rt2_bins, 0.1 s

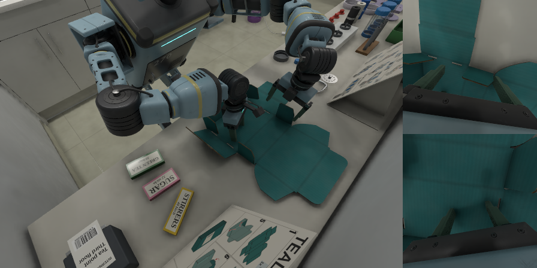R 541 -59 16, 17 6 -98, 33 -94 0, 70. L 609 107 58, -17 -4 -98, 99 -1 -17, 110. Base. Camera 773 -435 595, -45 38 -81, 70 71 -5

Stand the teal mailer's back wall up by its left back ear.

0 128 128 128 128 128 128 92 125 129 132 128 128 128 0 128 128 128
